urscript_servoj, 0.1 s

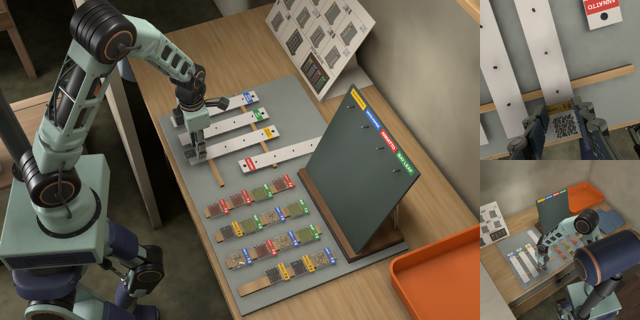R joints -24 28 19 124 -18 30 38, 331 255 67, 0 0 -100, 30 -95 0, 36. Torso joints 383. Base. Camera 416 -723 1303, 2 60 -80, 100 -7 -3
servoj([-0.4113, 0.4853, 0.3341, 2.1663, -0.3071, 0.5276, 0.6668])
rq_move(189)
set_torso([0.383])
set_base([0.000, 0.000, 0.0000])

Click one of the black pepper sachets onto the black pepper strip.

servoj([-0.4051, 0.5197, 0.3256, 2.1257, -0.3131, 0.5359, 0.6516])
rq_move(197)
